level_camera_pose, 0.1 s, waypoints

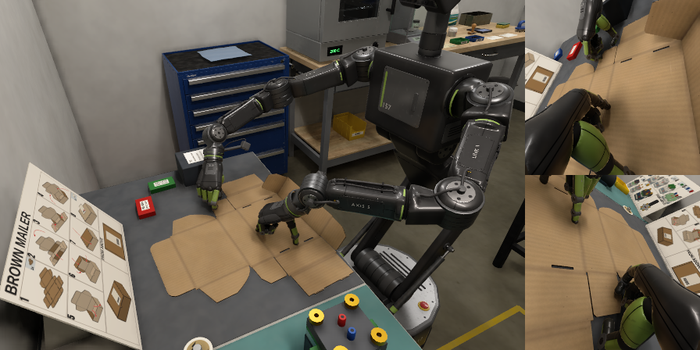R -162 689 858, -1 99 -10, -8 -11 -99, 25, tips 16 19 106, 17 74 107, 6 43 74, -10 40 66, -21 39 59. L 17 674 702, -2 100 0, 89 1 -46, 71, tips 15 14 122, 15 -102 125, 6 -43 74, -10 -40 66, -21 -39 60. Base. Camera 687, -2 56 83, 100 3 0
R459672464499599490492489401025t500500500i500500500m500500500r500500500l500500500 L504668426498600500589501454071t500500500i500500500m500500500r500500500l500500500 B500500500

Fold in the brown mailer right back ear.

R459673464499599489492489401025i499499500m500501500r500501500l501500500 L505672425500600500589500454056t499493501i502510503m500500501l500501501
